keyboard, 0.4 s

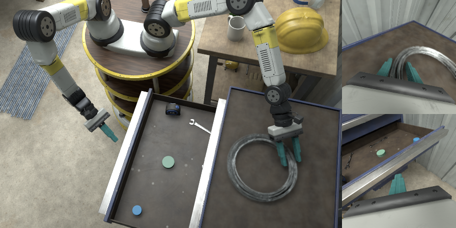R -308 1263 472, 58 61 -54, -68 0 -73, 0. L 404 1105 318, 23 59 -78, -96 0 -28, 46. Camera 1328, -4 90 42, 100 4 0

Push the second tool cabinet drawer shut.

R> f1 s1 L> f1
